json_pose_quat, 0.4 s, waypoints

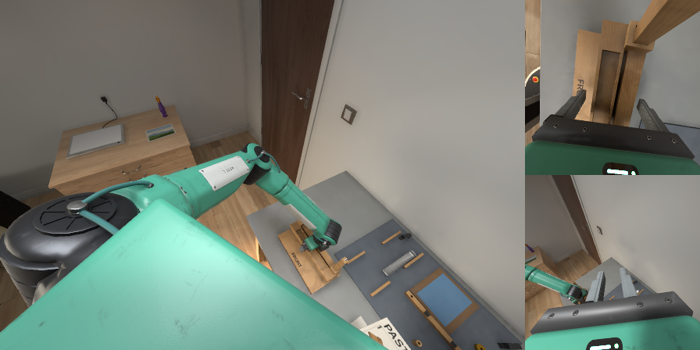R 440 -362 676, 82 38 -43, 43 -90 2, 28. L 494 20 88, 8 15 -98, 86 -51 -1, 97. Base. Head 32 50. Camera 120 39 934, 54 34 -77, 53 -85 0
{"right": {"position": [0.440, -0.362, 0.676], "rotation": [0.110, -0.824, -0.191, -0.522], "gripper": 0.028}, "left": {"position": [0.494, 0.020, 0.088], "rotation": [0.047, -0.866, -0.493, -0.074], "gripper": 0.097}, "base": [0.000, 0.000, 0.000], "head": [0.561, 0.872]}

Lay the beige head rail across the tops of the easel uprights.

{"right": {"position": [0.523, -0.438, 0.583], "rotation": [0.109, -0.842, -0.237, -0.473]}, "left": {"position": [0.484, 0.064, 0.178]}}
